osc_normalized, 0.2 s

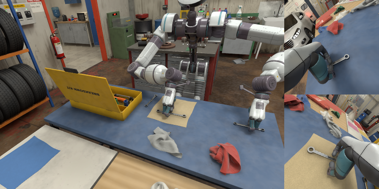R 734 28 0, 0 1 -100, 100 -9 -1, 12, tips 24 35 133, 26 81 135, 8 55 98. L 698 479 -1, 0 0 -100, -100 -3 0, 1, tips 25 -42 133, 27 -71 135, 9 -56 78. Base. Camera 1564 294 668, -76 -41 -51, -44 89 -7

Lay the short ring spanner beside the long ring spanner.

[0.000, 0.000, 0.000, 0.000, 0.000, 0.000, 0.78, 0.000, 0.000, 0.000, 0.000, 0.000, 0.000, -0.001, -0.003, -0.007, 0.000, 0.000, 0.000, 0.000, 0.000, 0.000, 0.99, 0.000, 0.000, 0.000, 0.000, 0.000, 0.000, 0.000, 0.000, 0.000, 0.000, 0.000, 0.000]
